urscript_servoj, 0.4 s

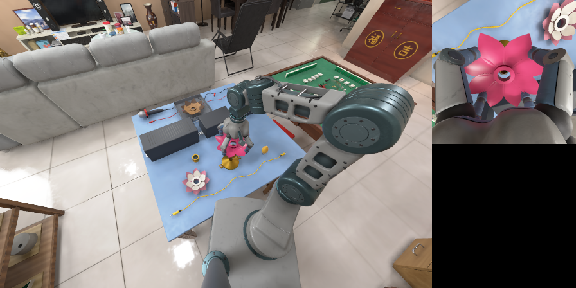R joints 28 -78 -2 120 0 62 -9, 397 145 198, 0 -1 -100, 52 85 0, 120, tips 0 -69 157, 69 0 158, 0 70 158, -69 0 158. Torso joints 586. Base. Head 8 56. Camera 10 173 746, 55 8 -83, 14 -99 0
servoj([0.4945, -1.3618, -0.0420, 2.0997, 0.0058, 1.0882, -0.1628])
rq_move(65)
set_thumb([0.000, -0.069, 0.157])
set_index([0.069, 0.000, 0.158])
set_middle([0.000, 0.070, 0.158])
set_ring([-0.069, 0.000, 0.158])
set_torso([0.586])
set_base([0.000, 0.000, 0.0000])
set_head([0.1383, 0.9772])

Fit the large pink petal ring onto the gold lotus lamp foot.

servoj([0.5043, -1.3606, -0.0327, 2.1232, -0.0052, 1.0499, -0.1626])
rq_move(88)
set_thumb([0.000, -0.061, 0.158])
set_index([0.055, 0.000, 0.158])
set_middle([0.000, 0.056, 0.158])
set_ring([-0.055, 0.000, 0.158])
set_base([0.000, 0.000, -0.0005])
set_head([0.1360, 0.9753])
